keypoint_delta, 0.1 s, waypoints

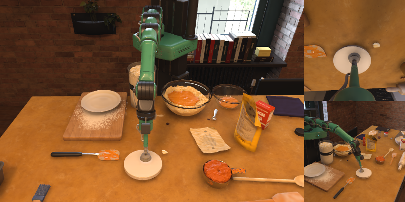R -20 675 585, -1 95 -31, 100 1 1, 0. Camera 687, 0 57 83, 100 0 0

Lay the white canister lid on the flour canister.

R501500503498500498498500498
